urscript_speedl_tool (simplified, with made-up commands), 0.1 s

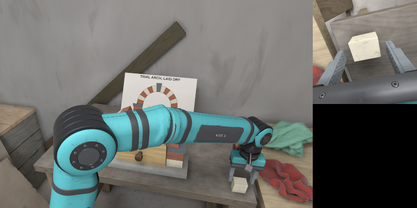R 341 633 573, 0 100 0, -99 0 16, 70. Base. Camera 696, 1 48 88, 100 -2 0

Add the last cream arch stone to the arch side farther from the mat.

speedl(in_tool([0.005, -0.003, 0.054, 0.00, 0.00, 0.00]), a=5)
rq_move(93)
set_base([0.000, 0.000, 0.00])
